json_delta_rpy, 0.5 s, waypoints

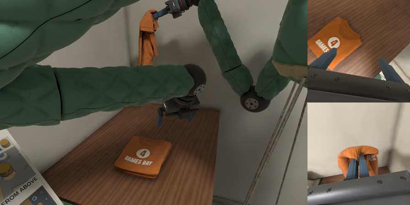R 737 -60 551, 82 46 -35, 49 -87 0, 5. L 436 128 184, 46 -19 -87, -39 -92 0, 110. Base. Camera 26 563 501, 71 -59 -38, -65 -76 -4

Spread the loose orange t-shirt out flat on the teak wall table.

{"right": {"position": {"x": 0.1, "y": 0.2, "z": 0.1}, "rotation": {"roll": 0.0, "pitch": 0.0, "yaw": -0.1}, "grip": 0.02}, "left": {"rotation": {"roll": 0.0, "pitch": 0.2, "yaw": 0.4}}, "base": {"forward": 0.2, "left": -0.1, "turn_left": -0.1}}
